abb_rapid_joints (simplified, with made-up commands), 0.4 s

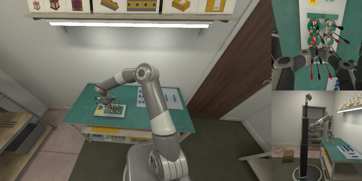R joints -3 52 47 95 -70 62 66, 566 337 144, 11 -2 -99, 98 -19 11, 0, tips 0 -13 175, 30 108 171, 0 10 178, -30 94 177. Torso joints 825. Base. Head -7 46. Camera 20 147 896, 69 -9 -72, -12 -99 0
MoveAbsJ [-3.0,52.2,46.9,94.6,-70.0,62.1,66.0], v10, fine, tool0;
g_MoveTo 0.0;
Set_thumb [0.0,-12.7,175.2];
Set_index [30.3,107.6,170.6];
Set_middle [0.0,9.9,177.8];
Set_ring [-30.3,94.1,176.6];
Set_torso [825.0];
Set_base [0.0,0.0,0.0];
Set_head [-7.1,45.8];

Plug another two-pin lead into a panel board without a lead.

MoveAbsJ [-3.4,52.9,46.4,94.5,-70.3,61.3,66.7], v30, fine, tool0;
Set_thumb [0.0,-2.9,170.3];
Set_index [30.3,107.8,170.5];
Set_middle [0.0,-7.0,169.5];
